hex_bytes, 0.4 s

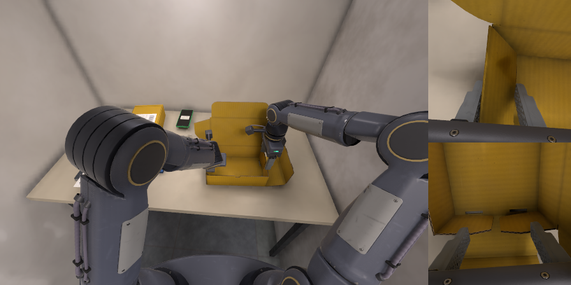R 206 546 440, -1 100 1, -1 -1 100, 77. L -11 590 450, 1 85 53, 100 0 -3, 38. Base. Head 0 46. Camera 630, 0 72 69, 100 0 0

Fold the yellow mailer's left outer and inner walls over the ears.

7FB80080180080080049C82C77F7F57EE851806EE1800800800800800
